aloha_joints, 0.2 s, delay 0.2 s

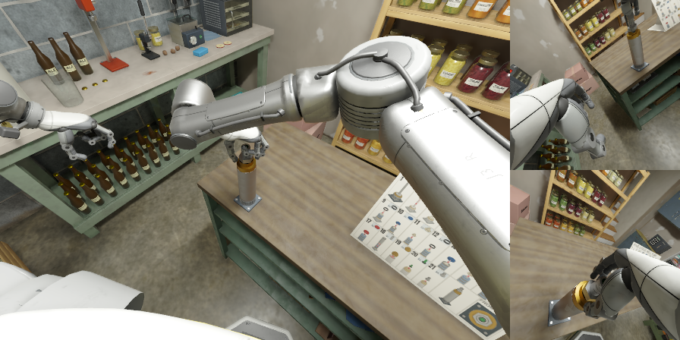R joints 103 -2 -93 80 87 -103 159, 554 181 243, 0 -2 -100, 51 -86 2, 49, tips 13 18 134, 26 83 135, 7 83 135, -11 43 70. L joints -32 86 28 107 109 -56 -30, 434 601 252, -4 -6 -100, -86 50 0, 37, tips 13 -14 128, 16 -88 129, 7 -47 80, -11 -43 71. Torso joints 873. Base. Camera 129 28 708, 62 18 -76, 28 -96 0
[-0.560, 1.503, 0.483, 1.870, 1.906, -0.977, -0.517, 0.36, 0.013, -0.014, 0.128, 0.016, -0.088, 0.129, 0.007, -0.047, 0.080, -0.011, -0.043, 0.071, 1.792, -0.035, -1.626, 1.393, 1.519, -1.806, 2.773, 0.47, 0.013, 0.018, 0.134, 0.026, 0.083, 0.135, 0.007, 0.083, 0.135, -0.011, 0.043, 0.070, 0.873, 0.000, 0.000, 0.000]

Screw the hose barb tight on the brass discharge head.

[-0.560, 1.503, 0.482, 1.870, 1.907, -0.977, -0.517, 0.36, 0.013, -0.014, 0.128, 0.016, -0.088, 0.129, 0.007, -0.047, 0.080, -0.011, -0.044, 0.070, 1.809, 0.175, -1.743, 1.791, 1.105, -1.449, 2.302, 0.47, 0.013, 0.019, 0.134, 0.026, 0.083, 0.135, 0.007, 0.083, 0.135, -0.011, 0.043, 0.071, 0.873, 0.000, 0.000, 0.000]
